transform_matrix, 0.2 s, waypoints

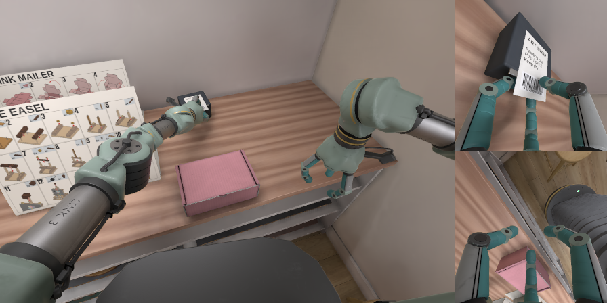R 366 -294 951, 0 0 -100, -64 77 0, 50, tips 0 -33 146, 28 17 147, -29 16 147. L 825 8 850, 83 -24 -50, 48 -14 86, 31, tips 0 24 146, 20 -14 146, -19 -11 147. Base. Head -8 49. Camera 104 -14 1406, 65 -9 -75, -14 -99 0
right matrix: -0.769 -0.639 -0.003 0.366 -0.639 0.769 -0.001 -0.294 0.003 0.001 -1.000 0.951; gripper: 0.050; thumb: 0.000 -0.033 0.146; index: 0.028 0.017 0.147; middle: -0.029 0.016 0.147
left matrix: 0.277 0.482 0.831 0.825 0.961 -0.141 -0.238 0.008 0.002 0.865 -0.503 0.850; gripper: 0.031; thumb: 0.000 0.024 0.146; index: 0.020 -0.014 0.146; middle: -0.019 -0.011 0.147
base: 0.000 0.000 0.000
head: -0.139 0.849

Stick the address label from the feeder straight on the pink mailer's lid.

right matrix: -0.775 -0.632 -0.002 0.367 -0.632 0.775 -0.006 -0.294 0.006 -0.003 -1.000 0.951; gripper: 0.049; index: 0.028 0.016 0.147; middle: -0.029 0.017 0.147
left matrix: 0.261 0.488 0.833 0.826 0.965 -0.129 -0.227 0.008 -0.003 0.863 -0.505 0.852; gripper: 0.023; thumb: 0.000 0.021 0.147; index: 0.017 -0.010 0.146; middle: -0.014 -0.008 0.147
base: -0.001 -0.001 0.000
